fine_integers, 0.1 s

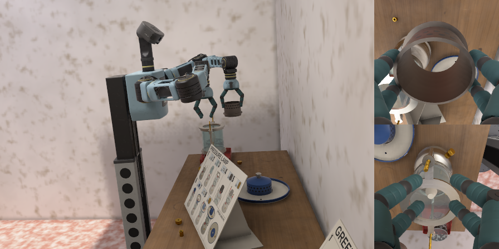R 327 -127 1112, 1 1 -100, -100 8 -1, 31, tips 18 -24 131, 19 23 131, -19 24 131, -19 -24 131. L 469 71 1118, 0 -1 -100, 100 -9 0, 76, tips 19 43 131, 19 -49 131, -19 -48 131, -19 44 131. Base. Camera 342 -1699 1414, -7 97 -21, 99 5 -9
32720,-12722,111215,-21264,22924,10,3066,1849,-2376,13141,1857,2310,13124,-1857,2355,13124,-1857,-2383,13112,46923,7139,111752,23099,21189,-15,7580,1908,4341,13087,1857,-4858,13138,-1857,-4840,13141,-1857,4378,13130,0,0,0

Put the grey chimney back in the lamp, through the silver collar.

31147,-20218,111067,-21356,23002,-14,2438,1849,-2136,13121,1857,1910,13024,-1857,1855,13024,-1857,-1983,13012,44401,4400,115312,23134,21233,-36,6114,1883,3083,13011,1857,-2651,13113,-1857,-2736,13116,-1857,2289,13014,10,-1,0
